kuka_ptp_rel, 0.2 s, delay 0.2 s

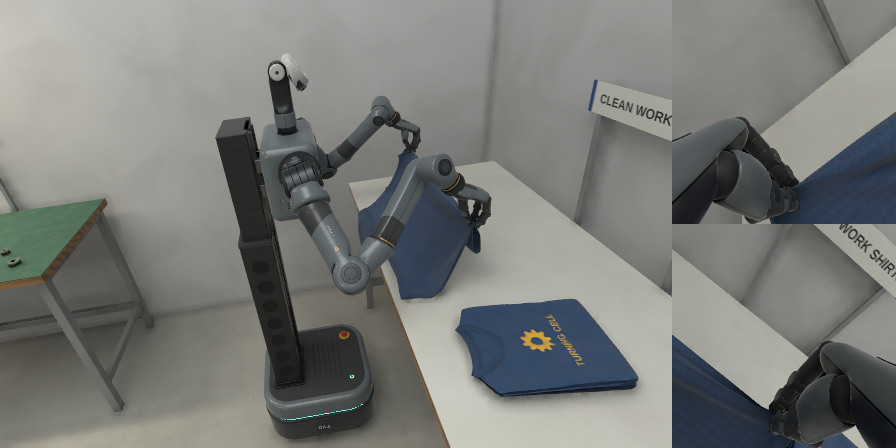R joints 14 46 -2 130 37 -92 32, 538 -293 1043, 8 1 -100, 100 1 8, 0, tips 16 37 125, 24 52 125, 6 54 126, -13 48 121. L joints 14 37 3 130 31 -97 24, 535 309 1045, 8 0 -100, -100 -1 -8, 0, tips 16 -36 125, 24 -52 125, 6 -52 127, -13 -47 121. Torso joints 661. Base. Camera 94 -1243 1655, 5 86 -51, 99 -12 -11

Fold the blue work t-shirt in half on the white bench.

R: PTP_REL {A1 1.98, A2 -0.37, A3 -1.94, A4 -3.78, A5 0.48, A6 0.36, A7 -0.51}
L: PTP_REL {A1 1.73, A2 0.00, A3 -1.68, A4 -3.70, A5 0.17, A6 0.38, A7 -0.22}
